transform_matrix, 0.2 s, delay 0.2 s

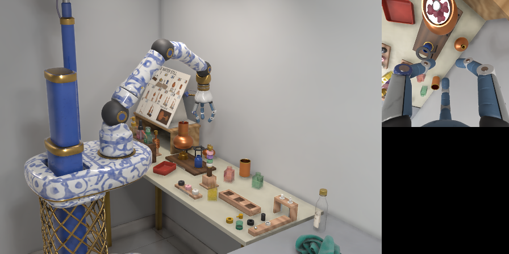R 595 111 237, 3 0 -100, 100 1 3, 47, tips 0 -31 146, 27 16 147, -27 16 146. Base. Camera -833 -1779 996, 55 77 -32, 82 -58 1
matrix: -0.007 1.000 0.029 0.595 1.000 0.007 0.003 0.111 0.003 0.029 -1.000 0.237; gripper: 0.047; thumb: 0.000 -0.031 0.146; index: 0.027 0.016 0.147; middle: -0.027 0.016 0.146
base: 0.000 0.000 0.000

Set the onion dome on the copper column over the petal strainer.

matrix: -0.003 0.998 0.066 0.638 1.000 0.003 0.000 0.131 -0.001 0.066 -0.998 0.166; thumb: 0.000 -0.030 0.146
